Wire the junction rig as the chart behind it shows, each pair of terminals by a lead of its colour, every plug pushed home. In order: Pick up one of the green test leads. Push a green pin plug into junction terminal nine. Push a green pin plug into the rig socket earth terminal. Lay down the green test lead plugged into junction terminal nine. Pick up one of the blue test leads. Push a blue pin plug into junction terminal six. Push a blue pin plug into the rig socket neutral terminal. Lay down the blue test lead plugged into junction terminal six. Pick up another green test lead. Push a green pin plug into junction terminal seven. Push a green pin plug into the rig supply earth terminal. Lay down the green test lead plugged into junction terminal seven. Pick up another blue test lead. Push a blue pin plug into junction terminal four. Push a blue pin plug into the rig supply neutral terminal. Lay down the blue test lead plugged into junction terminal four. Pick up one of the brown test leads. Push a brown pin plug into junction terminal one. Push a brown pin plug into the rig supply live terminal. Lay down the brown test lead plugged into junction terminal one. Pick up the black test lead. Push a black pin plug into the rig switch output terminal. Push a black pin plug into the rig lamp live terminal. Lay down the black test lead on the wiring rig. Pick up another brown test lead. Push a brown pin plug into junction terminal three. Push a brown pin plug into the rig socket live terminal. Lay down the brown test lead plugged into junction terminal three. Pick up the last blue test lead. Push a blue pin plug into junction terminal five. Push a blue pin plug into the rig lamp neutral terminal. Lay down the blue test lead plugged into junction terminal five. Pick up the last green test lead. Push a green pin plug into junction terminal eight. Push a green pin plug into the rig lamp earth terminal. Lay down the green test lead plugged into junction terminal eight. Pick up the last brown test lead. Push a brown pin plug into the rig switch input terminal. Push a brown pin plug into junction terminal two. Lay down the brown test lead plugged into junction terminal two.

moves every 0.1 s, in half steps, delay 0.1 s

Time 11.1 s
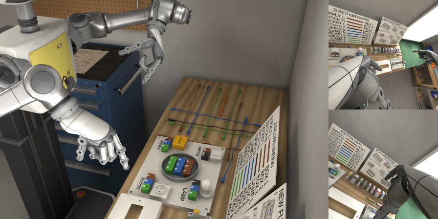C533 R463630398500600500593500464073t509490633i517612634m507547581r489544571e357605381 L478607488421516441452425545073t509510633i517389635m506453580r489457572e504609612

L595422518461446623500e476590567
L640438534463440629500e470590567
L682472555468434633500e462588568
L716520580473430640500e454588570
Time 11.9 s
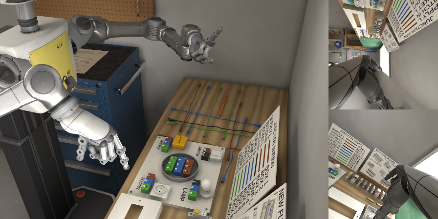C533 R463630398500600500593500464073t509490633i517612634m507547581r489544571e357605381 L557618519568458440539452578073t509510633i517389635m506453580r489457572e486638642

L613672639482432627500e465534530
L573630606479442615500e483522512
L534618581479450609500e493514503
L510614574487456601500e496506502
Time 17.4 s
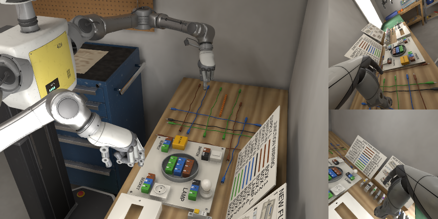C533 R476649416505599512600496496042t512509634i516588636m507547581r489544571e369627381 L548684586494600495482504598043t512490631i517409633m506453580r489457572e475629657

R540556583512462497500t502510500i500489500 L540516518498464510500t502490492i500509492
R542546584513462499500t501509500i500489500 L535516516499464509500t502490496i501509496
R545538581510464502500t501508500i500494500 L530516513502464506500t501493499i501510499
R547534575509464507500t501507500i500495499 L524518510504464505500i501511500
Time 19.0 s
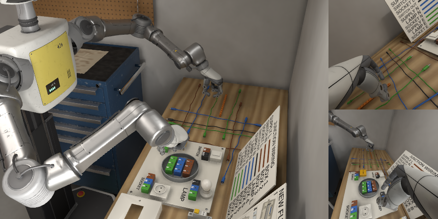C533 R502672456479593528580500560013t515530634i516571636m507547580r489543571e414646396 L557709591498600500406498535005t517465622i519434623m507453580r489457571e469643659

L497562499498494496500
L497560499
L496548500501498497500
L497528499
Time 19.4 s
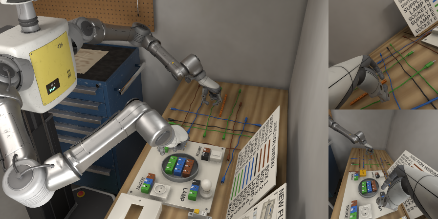C533 R503672456479594528580500560013t515530634i516571636m507547580r489543571e413646396 L557722591499600500405500530006t517466622i519433624m507453580r489457571e467652656

L497512499
hold
hold
hold
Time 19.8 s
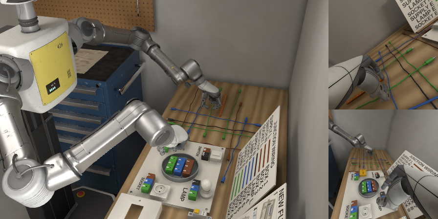C533 R502672456479594528580500560013t515530634i516571636m507547580r489543571e413646396 L557725591500600500405500530006t517466622i519433624m507453580r489457571e467654655

hold
hold
R495498498 L497496499
hold
L497496499
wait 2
L495516493500502500500
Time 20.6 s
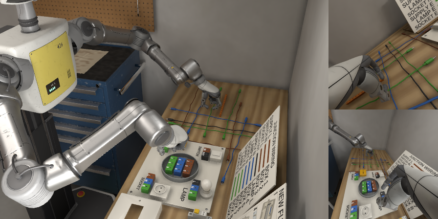C533 R502672456479594528580500560013t515530634i516571636m507547580r489543571e413646396 L557724591500600500405500530006t517466622i519433624m507453580r489457571e467654656

L493536490500506500500
L493552488e505526481
L494552492500504500500e504528479
L495542493
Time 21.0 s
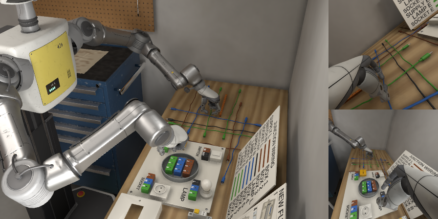C533 R502672456479594528580500560013t515530634i516571636m507547580r489543571e413646396 L557734589500600500406500533007t517466622i519433624m507453580r489457571e467659653

L497526497
L497510499
hold
Li499500501
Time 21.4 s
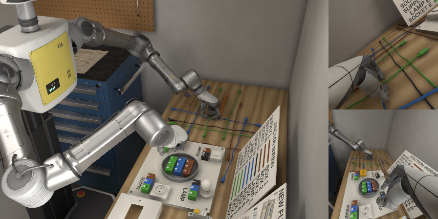C533 R502672456479594528580500560013t515530634i516571636m507547580r489543571e413646396 L556737589500600500406500533006t517466622i519433623m507453580r489457571e466661651

hold
Lt500498500i499501501
Lt501495500i500504500
Lt501495500i501505500
Lt501495500i501505500
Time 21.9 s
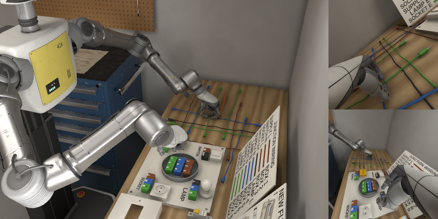C533 R502672456479593528580500560013t515530634i516571636m507547580r489543571e413646396 L557737589500600500406500533002t517463622i518435624m507453580r489457571e466661651

Lt501495500i501505500
Lt501495500i500504500
Lt501495500i500504500
L497500499t501495500i500504500
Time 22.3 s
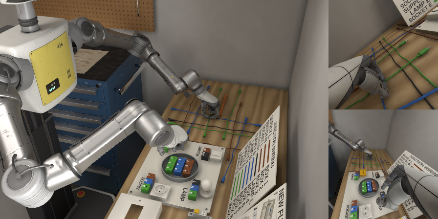C533 R502672456479594528580500560013t515530634i516571636m507547580r489543571e413646396 L557737589500600500406500533000t518457623i519440624m507454580r489457571e466661651

Lt501494500i500505500
Lt501496499i500503500
Lt501492497i501507497m500499499
Lt502486493i503512493m500500497r500500497
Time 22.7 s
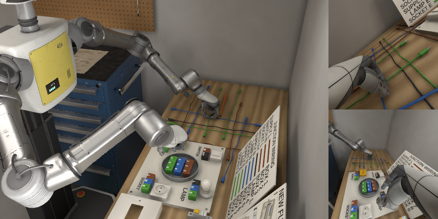C533 R502672456479594528580500560013t515530634i516571636m507547580r489543571e413646396 L557737589500600500406500533000t518456624i519441625m507453580r489457571e467661651

Lt502481491i503516491m500500496
Lt502482492r500500497
L496502500t502483492m500500497r500500497
Lt502484492m500500497r500500497
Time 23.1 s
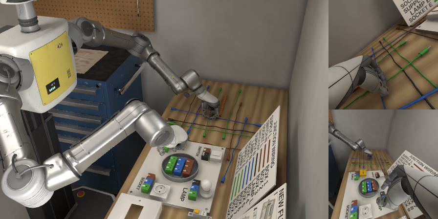C533 R502672456479594528580500560013t515530634i516571636m507547580r489543571e413646396 L557737589500600500406500533000t519454623i521441624m507453576r489457568e466661651

Lt502484492m500500497r500499497
L497500499t502484492m500500497r500499497
Lt502484492m500500497r500499497
Lt502484492m500500497r500499497
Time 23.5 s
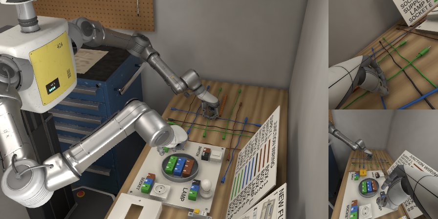C533 R502672456479594528580500560013t515530634i516571636m507547580r489543571e413646396 L557737589500600500406500533000t519454623i521441624m507453572r489456563e467661651

Lt502484492m500499497
Lt502484492r500499498
Lt502484492m500499498r500498499
L497498499t502484492m500499499
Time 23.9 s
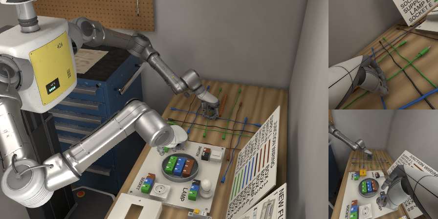C533 R502672456479594528580500560013t515530634i516571636m507547580r489543571e413646396 L557737589500600500406500533000t519454623i521441624m507452568r489454560e467661651

L497492499t502484492
L497482499t502484492
L497466499t502484492
L497452499500502500500t502484492
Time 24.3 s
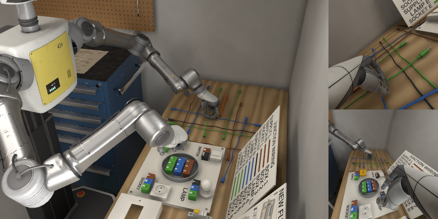C533 R502672456479593528580500560013t515530634i516571636m507547580r489543571e413646396 L556734589500600500406500533000t519454623i521441624m507451568r489453560e467659652

L496436495499506498500t502484492
L494420492497512499500t502484492
L490406487497516499500t502484492
L491394484497518499500t502484492
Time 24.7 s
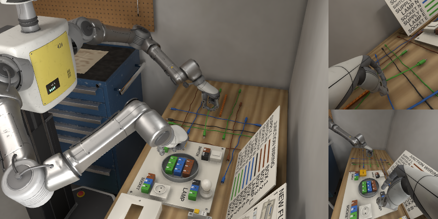C533 R502672456479593528580500560013t515530634i516571636m507547580r489543571e413646396 L556719587501600499408501540000t519454623i521441624m507451568r489453560e468649657

L490388482497516499500t502484492
L488388483498514501500t502484492
L488388483498514501500t502484492e515422509
L490386482498516501500t502484492e510422509
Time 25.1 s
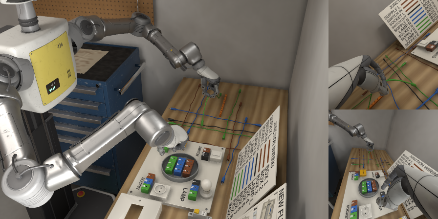C533 R502672456479593528580500560013t515530634i516571636m507547580r489543571e413646396 L554697584502600497413503550000t519454623i522441624m507451568r489453560e470633661

L491386484497516499500t502484492e509426505
L491388484497514499500t502484492
L491388484497516499500t502484492
L488388481497518497500t502484492
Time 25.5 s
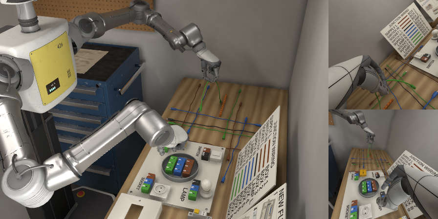C533 R502672456479593528580500560013t515530634i516571636m507547580r489543571e413646396 L553674580502600496419504559000t519454623i522441624m507451568r489453560e470618662

L487388479497518497500t502484492
L485390476497520497500t502484492
L482394468495522498500t502484492
R498500501 L478400459494526496500t502484492
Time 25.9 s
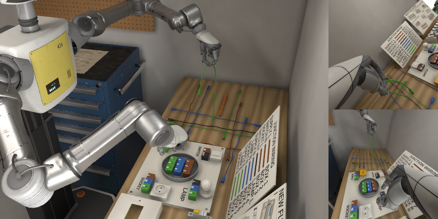C533 R502672456479594528580500560013t515530634i516571636m507547580r489543571e413646396 L550651575504600492429508570000t519454623i522441624m507451568r489453560e470609662

R509510511 L474406448492528497500t502484492
R523522523 L466416436492528497500t502484492
R540538537 L462430425492530497500t502484492
R551550548 L458444416492530497500t502484492
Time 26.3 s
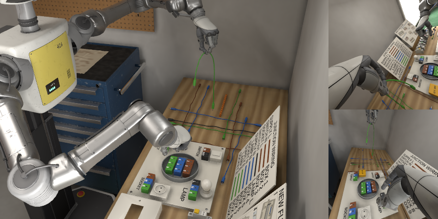C533 R507677460478593529580500560013t515530634i516571636m507547580r489543571e418648400 L544634562505599487445514582000t519454623i522441624m507451568r489453560e475607658

R556556554 L455458410490530498500t502484492
R557556556 L453470405490530498500t502484492e548516454
R554554555 L450480404491530499500t502484492
R550550551 L448486403493528499500t502484492
